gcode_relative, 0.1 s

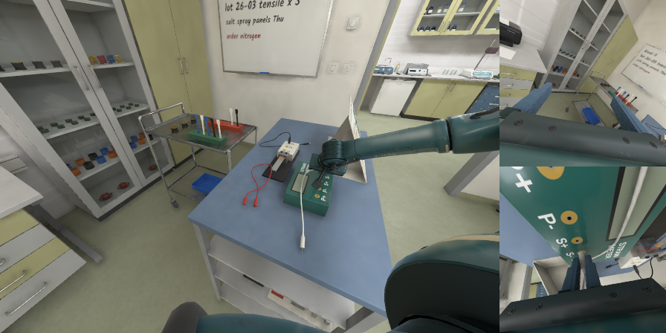R 511 -459 86, 48 -44 -76, 67 74 0, 11. L 322 463 240, 99 11 -7, 13 -94 31, 110. Base. Head -18 36. Camera 111 -26 484, 77 -25 -59, -31 -95 0

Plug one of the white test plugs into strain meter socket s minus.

T1 G91 G1 X-0.2 Y-1.0 Z-1.6 A0.0 B0.0 C0.0 S0.1
